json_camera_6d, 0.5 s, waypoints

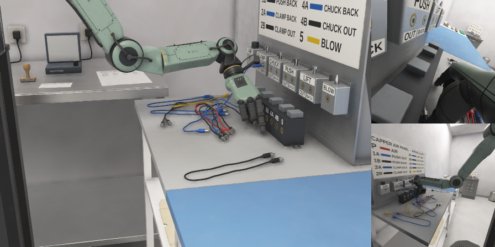R 226 -2 1447, 26 92 30, 15 27 -95, 76, tips 21 -10 149, 19 119 150, 7 52 90, -13 48 80. Base. Camera 477, -1 -95 -32
{"arm": {"position": [0.226, -0.002, 1.447], "rotation": [0.954, -0.293, 0.072, 0.155, 0.272, -0.950], "gripper": 0.076, "thumb": [0.021, -0.010, 0.149], "index": [0.019, 0.119, 0.150], "middle": [0.007, 0.052, 0.090], "ring": [-0.013, 0.048, 0.080]}, "base": [0.000, 0.000, 0.000]}

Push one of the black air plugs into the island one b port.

{"arm": {"position": [0.200, 0.005, 1.430], "rotation": [0.954, -0.291, 0.073, 0.155, 0.269, -0.950], "gripper": 0.063, "thumb": [0.020, 0.000, 0.151], "index": [0.020, 0.113, 0.152], "middle": [0.008, 0.052, 0.085], "ring": [-0.013, 0.049, 0.075]}, "base": [0.000, 0.000, 0.000]}
